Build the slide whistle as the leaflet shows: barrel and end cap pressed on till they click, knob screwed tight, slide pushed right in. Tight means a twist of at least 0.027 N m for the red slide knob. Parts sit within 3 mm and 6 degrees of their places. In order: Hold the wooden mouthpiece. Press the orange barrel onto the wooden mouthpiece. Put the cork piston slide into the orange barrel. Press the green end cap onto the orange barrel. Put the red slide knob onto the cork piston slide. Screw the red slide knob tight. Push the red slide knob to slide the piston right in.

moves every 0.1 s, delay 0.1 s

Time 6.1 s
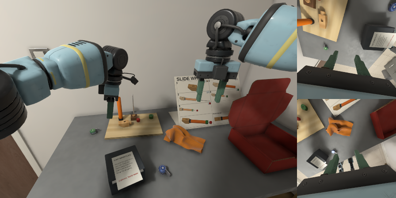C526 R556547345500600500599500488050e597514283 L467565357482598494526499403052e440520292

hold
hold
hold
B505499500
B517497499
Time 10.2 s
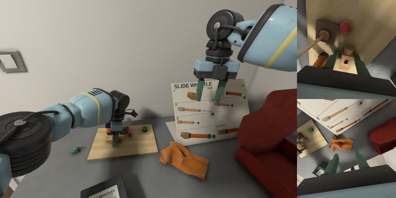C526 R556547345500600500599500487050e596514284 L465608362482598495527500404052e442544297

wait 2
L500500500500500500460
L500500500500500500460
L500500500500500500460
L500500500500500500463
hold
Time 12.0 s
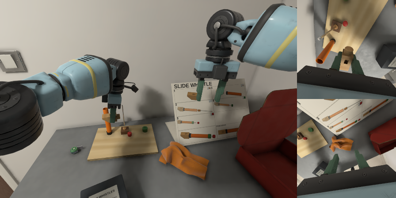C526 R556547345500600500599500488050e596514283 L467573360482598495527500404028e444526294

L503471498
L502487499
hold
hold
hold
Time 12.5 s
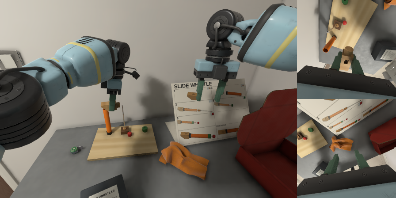C526 R556547345500600500599500488050e596514283 L469560359481598495527500404028e450522292

B500502504
B501506515
B503512530
L497500501500500499500 B505518545
B506523557
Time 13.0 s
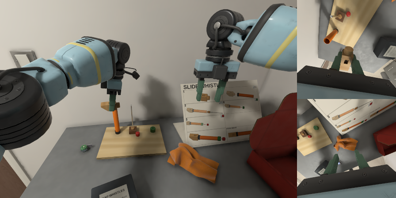C526 R556547345500600500599500488050e598514282 L468560359481598495527500404028e452522293

B507527564
L499500499 B507528568
B506528568
B506526563
B505522554
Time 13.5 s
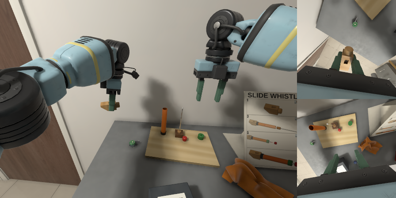C526 R556547345500600500599500488050e600514281 L468560359482598495527500404028e453522293

B504517543
B503512529
B502505513
hold
hold
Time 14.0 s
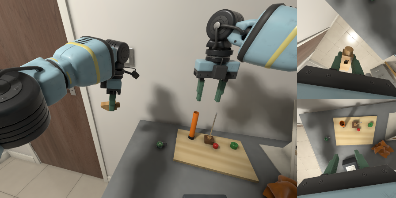C526 R556547345501600500599499487050e597514283 L469560359482598495527500404028e450522292

hold
hold
hold
hold
hold
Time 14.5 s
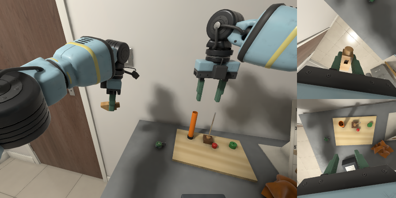C526 R556547345500600500599500488050e596514283 L469560359482598495527500404028e450522292

hold
hold
R500503503500501500500 L512506497499502494500
R501506507500502500500 L525513494498503488500
R501507509500503500500 L531516493497504485500
R501507509500503500500 L533517492497504483500
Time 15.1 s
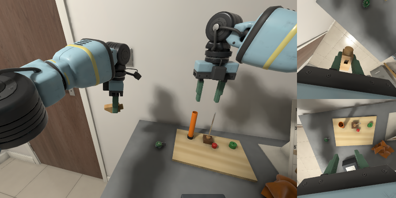C526 R556548347500600500599500486050e595514284 L474563358490599494525496403028e447523293

R501508509500503500500 L534516491498504482500
R501508509500503500500 L533516492499504482500
R501508509500503500500 L534516492499504482500e487511503
R501508509501503500500 L534516492499504482500
R501507509501503500500 L534516492499505483500
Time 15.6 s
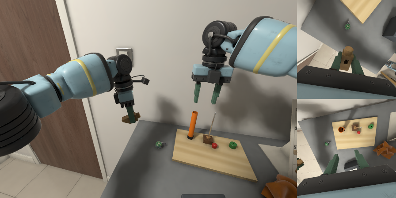C526 R557552351500600499598500480050e592517286 L492572353521597489514486402028e439529295

R501507509500503500500 L533515492499505483500
R501508509500503500500 L533515492500504482500
R501508509500504500500 L533515492500503482500
R501507509500504500500 L533515491500503482500
R501507509500503500500 L533515492501504483500
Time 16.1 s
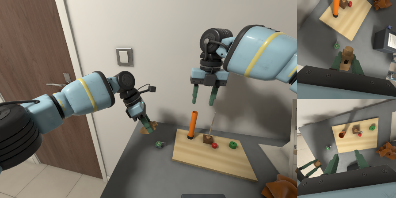C526 R558556356500600500597500474050e588519288 L511580348551585485500482402028e435540296

R501508509500503500500 L532514492501503483500e500524500
R501508509500503500500 L532514491501503482500e502526500
R501508509501503500500 L532514492501503482500e505529498
R501508509501503500500 L532515492501502483500
R501508509500503500500 L532514492502502483500
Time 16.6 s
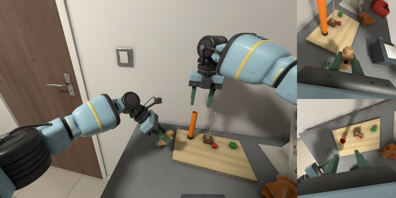C526 R558561361500600500595500468050e584522290 L529589344575564481488485402028e436555296

R501507510500503500500 L532513492502502482500
R500507510500503500500 L532513492502502482500
R501508509500503500500 L531513492502501483500
R501511508500503500500 L531514492502501483500
R501515508501503500500 L529513492502501483500
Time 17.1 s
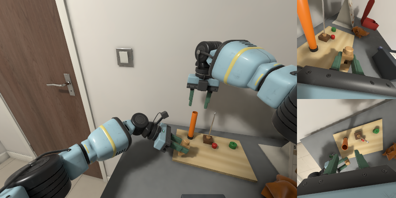C526 R559565366500600500593500463050e575525293 L547596339591536480481494402028e445573292

R501524507 L520509494502500488500
R501532504500501499500 L510504497501500494500
R500529502 L504503499
R500521501
R500511500
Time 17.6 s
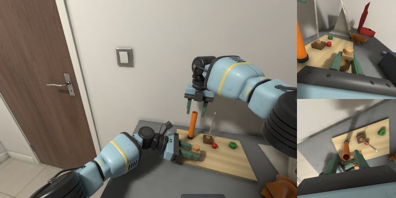C526 R559579369501600500592499460050e575532294 L556599337596519480479500402028e455581288

hold
R500500500
hold
hold
R500500501500500500460
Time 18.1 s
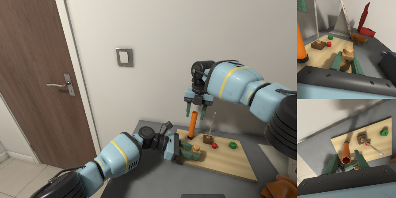C526 R559581369500600500592500460050e576533294 L556599337596519480479500402028e455581288

R500500501500500500460
R500500500500500500460
R501500500500500500470
hold
hold
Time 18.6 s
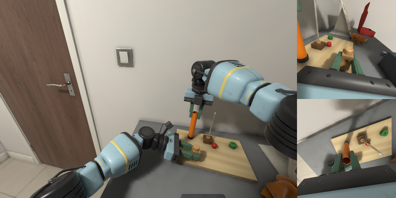C526 R559581369501600500592500460023e576533294 L556599337596519480479500402028e455581288

R500492500
R500478500
R499467495500498501500
R498465486500495500500
R498466479500493500500
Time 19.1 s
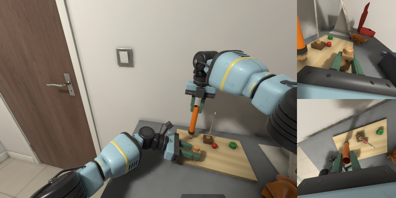C526 R559571368500600500592500462023e575529294 L556599337596518480479500402028e455581288

R497468473499491500500
R496472469499490500500
R495476467499490500500
R495484465499490500500e529488485
R494497464499492500500e530494485
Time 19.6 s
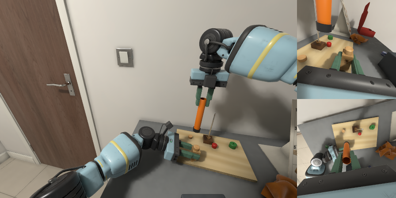C526 R556555352501600500598499479023e592519288 L556599337596519480479500402028e455581288

R495506467499494500500e526500489
R497508474499495501500e520502492
R498506484
R499503493
hold
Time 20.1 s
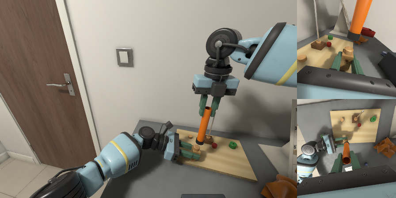C526 R554557338500600500599500488023e604518282 L556599337596519480479500402028e455581288

hold
hold
hold
R499504502
R498508503
R498510504
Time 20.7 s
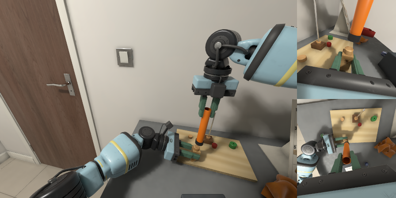C526 R554558338500600500599500488023e604518282 L556599337596519480479500402028e455581288

R499509503
R499509502
R500509502
R500510502
R500510501
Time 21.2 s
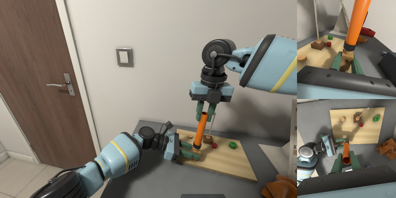C526 R553563339500600500599500488023e604520283 L556599337596519480479500402028e455581288

R500510500
R501512500
R501512501
R501515501500500500500 L499503500
hold
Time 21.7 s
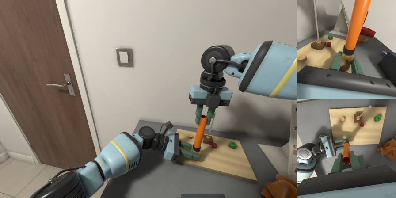C526 R553566339500600500599500488023e605522283 L556599337596519480479500402028e455581288

hold
hold
R500506501
R500503501
R501500501
R501497500
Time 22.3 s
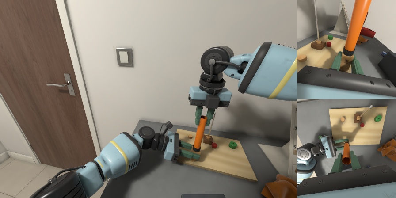C526 R553567339500600500599500488023e605523283 L556599337596518480480500402028e455581288

R501496500
R500496500
hold
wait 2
R500500500
hold
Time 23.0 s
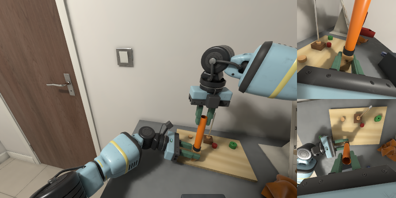C526 R553566339500600500599500488023e605523283 L556599337596518480479500402028e455581288

hold
hold
R500500500
hold
hold
hold
R500500500500500500513
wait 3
